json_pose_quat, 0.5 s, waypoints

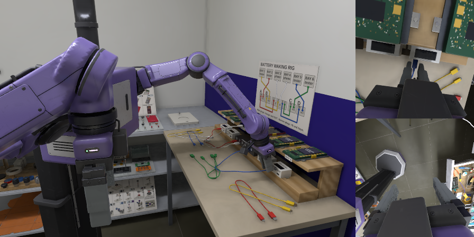R 280 -360 314, 0 0 -100, 42 -91 0, 94. L 649 263 70, 31 15 -94, 44 -90 0, 19. Base. Camera 479 -655 556, -22 93 -30, 97 22 -1
{"right": {"position": [0.280, -0.360, 0.314], "rotation": [0.001, -0.976, -0.216, 0.000], "gripper": 0.094}, "left": {"position": [0.649, 0.263, 0.070], "rotation": [0.041, -0.959, -0.224, -0.170], "gripper": 0.019}, "base": [0.000, 0.000, 0.000]}

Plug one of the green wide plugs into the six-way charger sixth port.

{"right": {"position": [0.279, -0.360, 0.315]}, "left": {"position": [0.548, 0.289, 0.110], "rotation": [0.072, -0.904, -0.391, -0.157], "gripper": 0.029}}
